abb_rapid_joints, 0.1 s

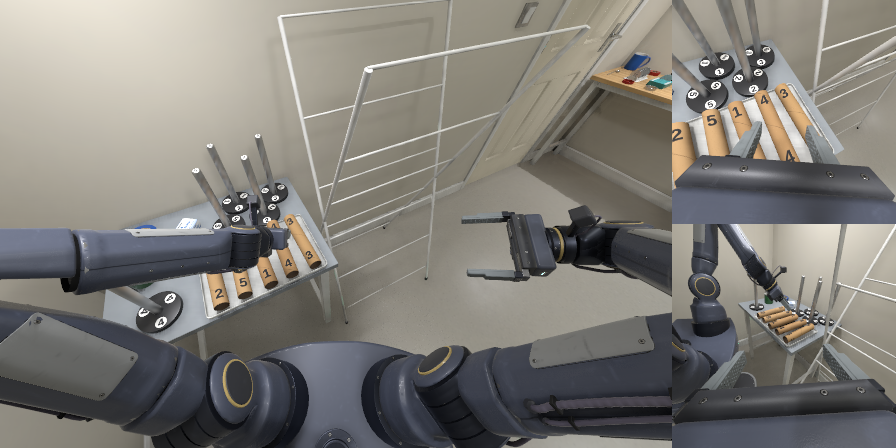R joints 53 1 3 110 42 99 36, 306 -287 1020, 24 91 -33, 97 -19 17, 110. L joints 22 12 40 136 77 -31 96, 439 163 893, 68 -4 -73, -7 -100 -1, 62. Torso joints 412. Camera 47 -2 1419, 63 -1 -78, -2 -100 0
T_ROB_R: MoveAbsJ [52.9,1.2,3.4,110.5,42.1,98.8,36.1], vmax, fine, tool0;
T_ROB_R: g_MoveTo 110.0;
T_ROB_L: MoveAbsJ [22.2,11.9,40.4,135.7,77.4,-30.9,95.6], vmax, fine, tool0;
T_ROB_L: g_MoveTo 62.1;
Set_torso [411.6];

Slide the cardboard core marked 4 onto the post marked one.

T_ROB_R: MoveAbsJ [52.9,1.3,3.4,110.4,42.1,98.8,36.1], vmax, fine, tool0;
T_ROB_L: MoveAbsJ [14.1,23.5,38.0,132.7,77.4,-47.0,109.0], vmax, fine, tool0;
